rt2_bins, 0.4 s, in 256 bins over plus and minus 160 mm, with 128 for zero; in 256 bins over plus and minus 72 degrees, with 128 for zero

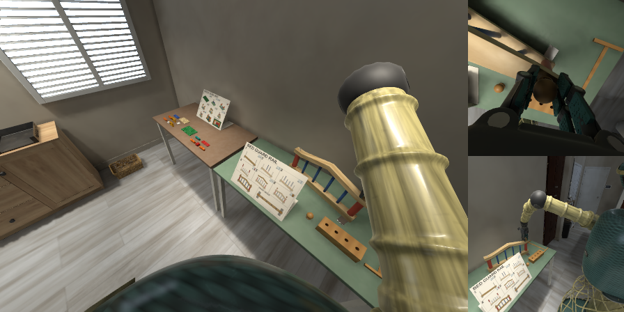R 762 -442 221, 0 0 -100, -42 -91 0, 34. Base. Camera 128 28 883, 69 26 -68, 35 -94 0

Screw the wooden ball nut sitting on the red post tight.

0 128 128 128 128 128 128 147 128 128 128
